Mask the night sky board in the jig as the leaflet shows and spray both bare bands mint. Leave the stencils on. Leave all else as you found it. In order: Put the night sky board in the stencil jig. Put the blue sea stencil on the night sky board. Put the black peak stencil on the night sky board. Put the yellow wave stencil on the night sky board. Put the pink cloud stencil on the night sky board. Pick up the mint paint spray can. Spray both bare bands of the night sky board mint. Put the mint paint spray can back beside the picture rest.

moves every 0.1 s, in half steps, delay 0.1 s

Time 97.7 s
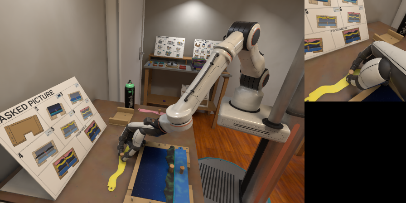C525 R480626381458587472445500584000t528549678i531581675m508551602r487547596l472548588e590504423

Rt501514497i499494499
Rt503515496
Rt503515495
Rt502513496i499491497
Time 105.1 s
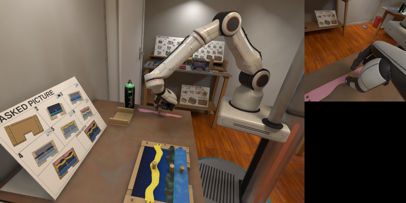C525 R523619479483593533589500546007t529542677i530589678m508551602r487547596l472548588e584494455

R503512503
R501524504
R501528504
R501524504501500501500
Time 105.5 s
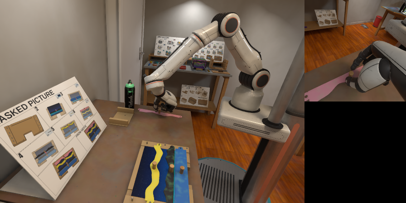C525 R523623479483593533589500546007t529542677i530589678m508551602r487547596l472548588e583495455

R503514503
hold
hold
hold
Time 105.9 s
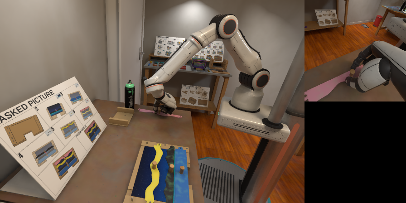C525 R523626480482593534589500546007t529542677i530589678m508551602r487547596l472548588e581497455

R504498499
R504498496
hold
hold
hold
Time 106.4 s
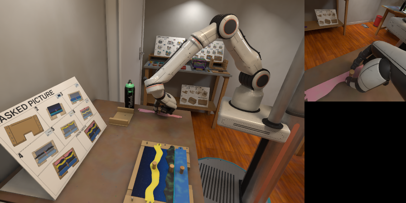C525 R524626479482593533589500546007t529542677i530589678m508551602r487547596l472548588e581497455

Rt499509500i501490497
hold
Rt500509500i500490497
Rt500507499i499492497
Rt500512497i499491496
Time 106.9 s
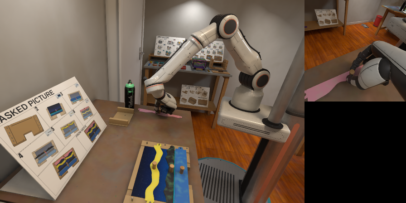C525 R524626479482593533589500546000t528548678i531581676m508551602r487547596l472548588e581497455

Rt500516496i499491496
Rt502518495i499491496
Rt503518495
Ri499491496
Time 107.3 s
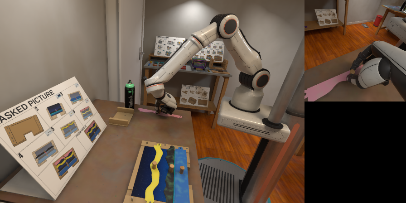C525 R523625479482593533589500546000t528551678i530581675m508551602r487547596l472548588e582497455

Ri500491497
hold
hold
R501474501
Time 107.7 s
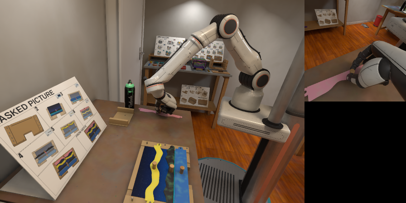C525 R524626479482593533589500546000t529552678i531582676m508551602r487547596l472548588e582497455

R501450499500498500500
R500438483500492500500
R497444462500484500500
R493462440500474500500
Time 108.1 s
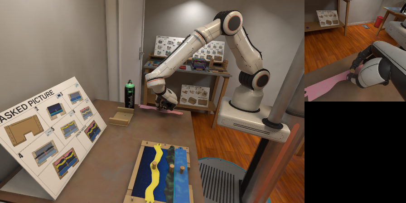C525 R523617478481593532587500549000t529553678i531583676m508551602r487547596l472548588e586492455

R491484426501466499500
R489494419503464500500
R489496419501466501500
R489494422499464501500
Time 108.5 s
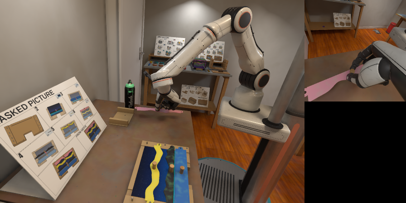C525 R521612462475593528573500568000t529553678i531583676m508551602r487547596l472548588e591490448

R489492422499464501500
R488492423499464501500
R488494420500464500500
R488494420500464500500
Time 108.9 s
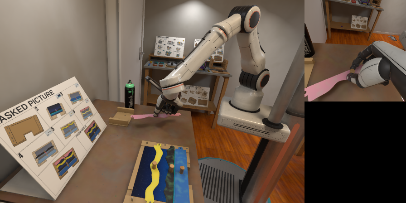C525 R517611444468593520552500585000t529553678i531583676m508551602r487547596l472548588e595489441

R488492420499464501500
R488492423499464501500
R488492423499464501500
R487494422499464501500
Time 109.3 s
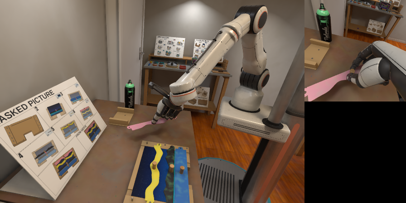C525 R514610426464593511527499596000t529553678i531583676m508551602r487547596l472548588e599489434

R485494420499462501500
R486494425497464500500
R488492423497464500500
R486492425499464501500
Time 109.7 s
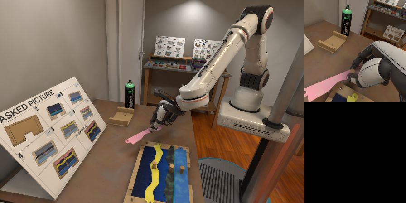C525 R510609408463593500500500600000t529553678i531583676m508551602r487547596l472548588e602490430

R485492423499462501500
R487494422499464501500
R485492423499464501500
R485492423499464501500
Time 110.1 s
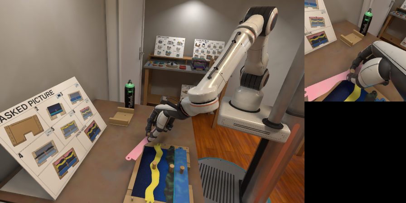C525 R507608390464593490473500596000t529553678i531583676m508551602r487547596l472548588e604491426

R485494426499464501500
R485506429497466500500
R487522440497470500500
R493534463497482503500
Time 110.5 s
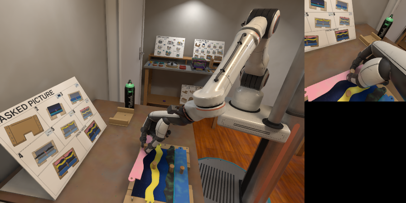C525 R504608373468593481449500586000t529553678i531583676m508551602r487547596l472548588e604493423

R499540487499492501500
R500524500
hold
hold
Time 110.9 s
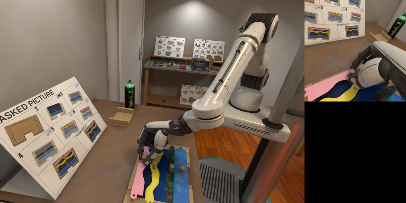C525 R503616367470593478441500581000t529553678i531583676m508551602r487547596l472548588e602497420

hold
R499510501499504499500
R496522501499504496500
R497524500
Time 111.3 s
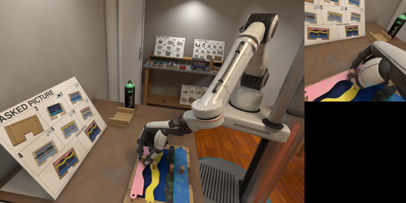C525 R503616367470593478442501582000t529553678i531583676m508551602r487547596l472548588e601497420

R499518501500502497500
R501510501
R501504501500500500500
hold
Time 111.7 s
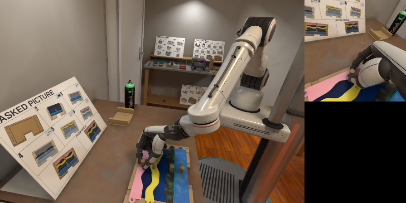C525 R502621367472593478444502582000t529553678i531583676m508551602r487547596l472548588e600500418

hold
Rt505494499i499505500
Rt509496498
Rt511495498i498505500
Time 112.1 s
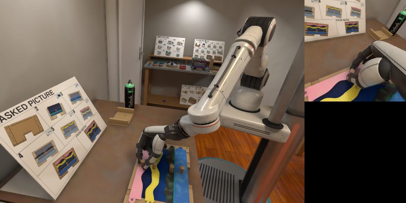C525 R502621367472593478443502582000t530552677i531584676m508551602r487547596l472548588e600500418

Rt504492499i499505499
Rt496490501i501504500
Rt492493502i502504500
Rt492498501i501503501
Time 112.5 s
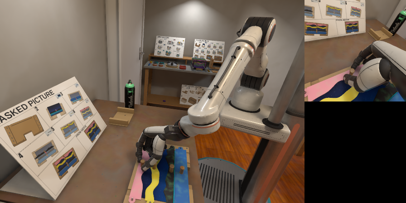C525 R502621367472593478443502582006t538543676i530590675m508551602r487547596l472548588e599500418

Ri499498501
Rt497502500i499496500
Ri499496500
Ri499496500
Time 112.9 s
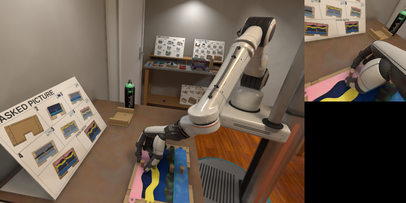C525 R502621367472593478443502582008t530541677i530590676m508551602r487547596l472548588e600500418

Ri499496500
R501496501i499496500
R501482501i500499501
R501464501i501503501
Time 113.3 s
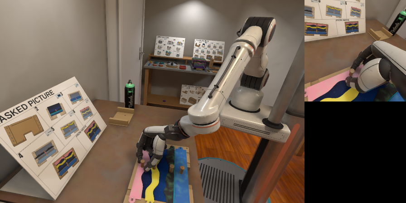C525 R502621367472593479443502582005t529542677i529585676m508551602r487547596l472548588e600500418

R501446501i501505501
R500440503
R500448503i500502501
R501462501
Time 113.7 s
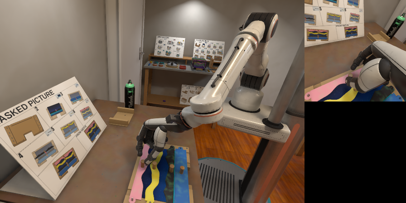C525 R502611367471593478443502582007t529542677i530589677m508551602r487547596l472548588e602495421

R501480501
hold
hold
R501498501
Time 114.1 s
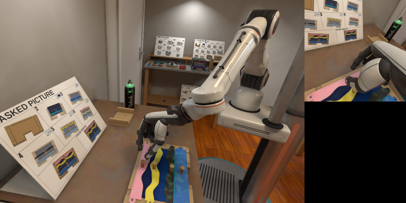C525 R502606367472593478443502582007t529542677i530590678m508551602r487547596l472548588e603493423

R501496504500502500500t492497499i504504500m499500525r499508494l499506496
R498494516497512500500t492491500i504510500m501545574r499510498
R495492530492524500500t494486500i503515500m501556570r499508499
R492488546486534497500t499483500i501517500m502554540l500502500
